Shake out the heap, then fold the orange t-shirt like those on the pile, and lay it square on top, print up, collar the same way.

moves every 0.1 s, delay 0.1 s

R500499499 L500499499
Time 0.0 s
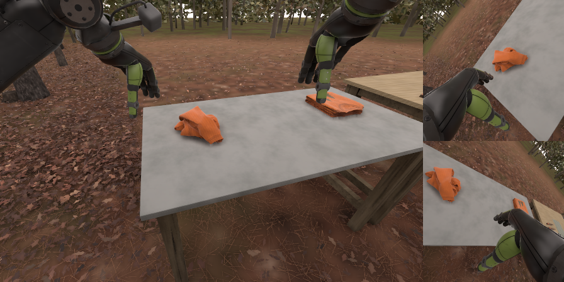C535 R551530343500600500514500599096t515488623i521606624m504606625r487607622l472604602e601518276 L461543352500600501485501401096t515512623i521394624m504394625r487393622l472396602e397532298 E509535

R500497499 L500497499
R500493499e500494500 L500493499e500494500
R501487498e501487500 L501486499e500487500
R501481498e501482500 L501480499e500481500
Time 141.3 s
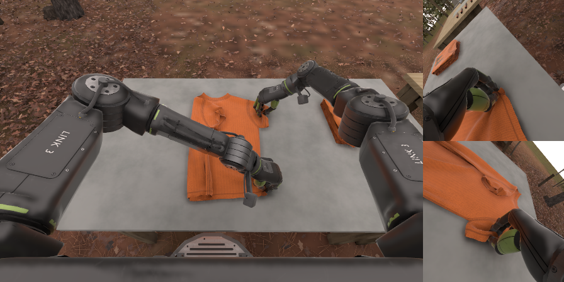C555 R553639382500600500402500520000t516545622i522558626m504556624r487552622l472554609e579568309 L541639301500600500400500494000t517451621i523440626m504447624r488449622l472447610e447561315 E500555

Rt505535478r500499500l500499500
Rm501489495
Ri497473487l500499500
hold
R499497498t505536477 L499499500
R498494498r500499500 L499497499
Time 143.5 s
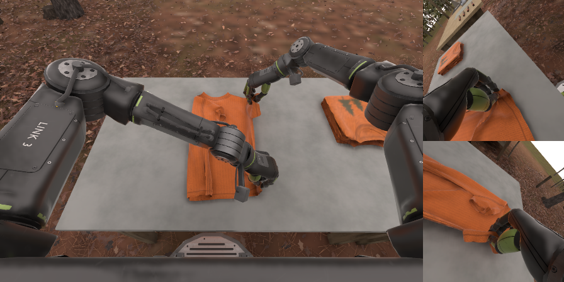C555 R538619381499600500402499522000t516545622i522558626m504556624r487550622l472553609e584555309 L535629301500600500400500495000t516451621i523440626m503448624r488450622l472448610e440554315 E500555

R480493498500501501500 L491496498e493492500
R480494499 L491497498
R479495499 L491497499
R479496499501500500500 L491498499500501500500
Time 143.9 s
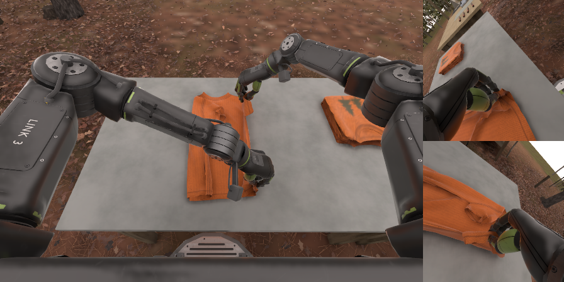C555 R530617381498600500403498523000t516545622i522558626m504556624r487550622l472553609e581554310 L531628301500600500400500495000t516451621i523440626m503448624r488450622l472448610e437551315 E500555

R479498498501501500500 L491498499
R481499499 L491499499
R482501499 L492500499
R482502498500501501500 L492501499
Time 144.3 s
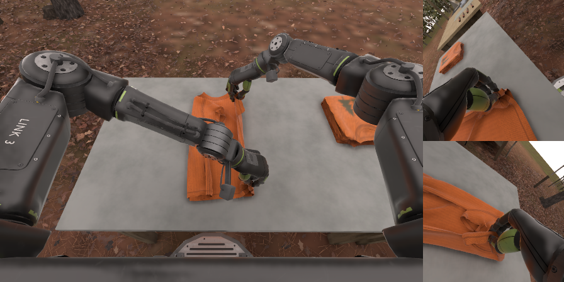C555 R521617381498600501403498523000t516545622i522558626m504556624r487550622l472553609e578554312 L528628301500600500400500496000t516451621i523440626m503448624r488450622l472448610e434551315 E500555

R483504498 L493502499
R484505499e487501502 L493502498500501500500
R486506499 L494502498
R487506499 L495502499
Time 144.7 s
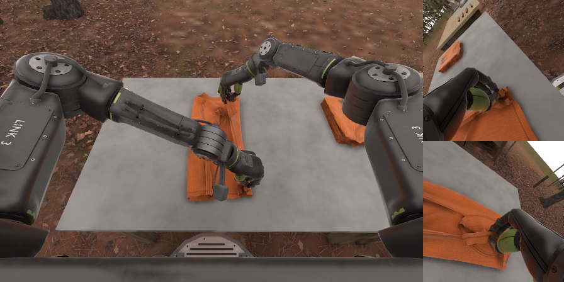C555 R515620381497600501403497524000t516545622i522558626m504556624r487550622l472553609e573555313 L525629301500600500400500497000t516451621i523440626m503448624r488450622l472448610e432552314 E500555

R489508498 L495503499
R491508499501501501500 L496503499
R492508499 L496504499
R493508498 L497504499
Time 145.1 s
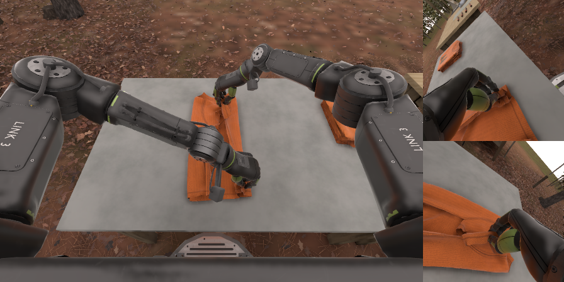C555 R511624381496600501403496525000t516545622i522558626m504556624r487550622l472553609e570558313 L523631301500600500400500497000t516451621i523440626m503448624r488450622l472448610e430553314 E500555

R495509498 L498503499
R496509499 L498503499
R497508499 L498503499
R498507499 L499503498
